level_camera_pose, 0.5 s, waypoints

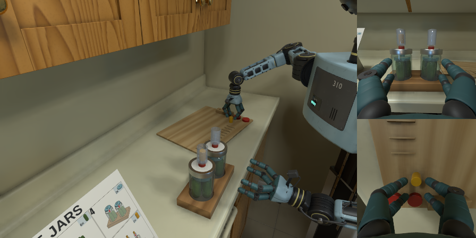R 297 572 1141, 0 100 0, -76 0 65, 33, tips 19 -24 131, 19 25 131, -19 24 131, -19 -24 131. L 216 507 562, -86 -17 48, 49 0 87, 96, tips 19 57 131, 19 -56 131, -19 -56 131, -19 56 131. Base. Camera 622, -1 46 89, 100 3 0
R574643535500600500424500565033t500500500i500500500m500500500r500500500 L554627390414483548549500587096t500500500i500500500m500500500r500500500 B500500500

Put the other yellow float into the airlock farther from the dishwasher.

R574644535500600500424500565010t500512500i500488501m500488500r500511501 L554627390414482549549500587096t500501500m500499500
